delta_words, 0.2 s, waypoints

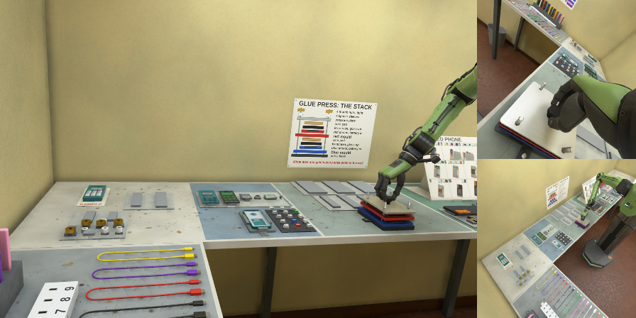R 566 388 1214, -2 100 0, -97 -1 -24, 24, tips 15 27 124, 24 66 125, 6 66 125, -10 43 55. Base. Camera 478, 2 23 97, 100 -7 0

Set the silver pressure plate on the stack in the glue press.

R near 1 tipaway 0 open 4t500497500i500502500m500502500r500500500 B500500500
